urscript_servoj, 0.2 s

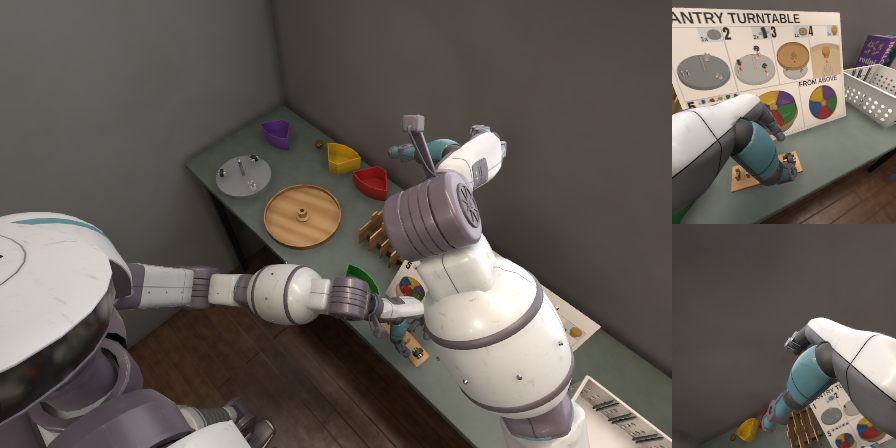R joints 73 38 -35 133 43 -93 113, 610 -45 586, 41 74 -54, 88 -48 1, 119, tips 21 -14 152, 30 130 154, 6 130 154. L joints 29 16 -51 115 14 -69 64, 519 -182 74, -6 -52 -85, -99 11 0, 30, tips 21 -23 154, 22 -92 155, 9 -55 92. Torso joints 560. Base. Camera 173 -271 1024, 39 42 -82, 73 -68 -1
servoj([1.2716, 0.6575, -0.6034, 2.3238, 0.7495, -1.6248, 1.9709]) # right
rq_move(0) # right
set_thumb([0.021, -0.014, 0.152]) # right
set_index([0.030, 0.130, 0.154]) # right
set_middle([0.006, 0.130, 0.154]) # right
servoj([0.5063, 0.2728, -0.8818, 2.0131, 0.2373, -1.2066, 1.1085]) # left
rq_move(191) # left
set_thumb([0.021, -0.023, 0.154]) # left
set_index([0.022, -0.092, 0.155]) # left
set_middle([0.009, -0.055, 0.092]) # left
set_torso([0.560])
set_base([0.000, 0.000, 0.0000])

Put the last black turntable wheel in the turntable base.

set_middle([0.006, 0.130, 0.155]) # right
servoj([0.4978, 0.2678, -0.8863, 1.9869, 0.2274, -1.1796, 1.1039]) # left
set_middle([0.009, -0.055, 0.093]) # left
set_base([0.000, 0.000, -0.0001])
